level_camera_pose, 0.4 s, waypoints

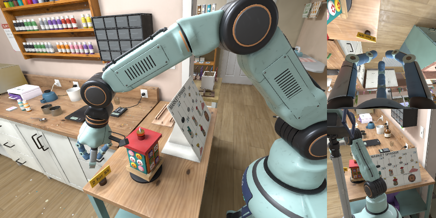R -249 376 360, -34 94 0, -64 -23 -73, 23, tips 0 -20 147, 17 10 146, -17 10 146. Base. Camera 603, -2 49 87, 100 5 0
R438594340466594500436477427023t500500500i500500500m500500500 B500500500

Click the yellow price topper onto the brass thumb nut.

R435603345470595501471491405024
